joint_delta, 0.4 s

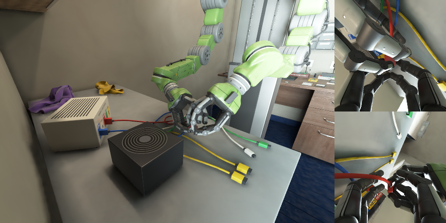R joints -7 -4 44 45 87 -81 -89, 559 74 86, 22 87 -44, -35 49 80, 27, tips 18 -21 146, 18 21 147, -18 22 146, -18 -21 147. L joints -2 -24 56 69 41 -71 -34, 595 99 100, 62 -34 -71, -38 66 -65, 19, tips 19 18 146, 18 -18 145, -18 -5 147, -18 5 147. Torso joints 749. Base. Camera 913 319 325, -62 -66 -41, -72 69 -2

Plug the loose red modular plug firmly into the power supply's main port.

R499500500500498503500497t500502500i500498500m500500500r500502500 L500501500500501500500485t500485494i498521491m500524486r500476486 B500500500
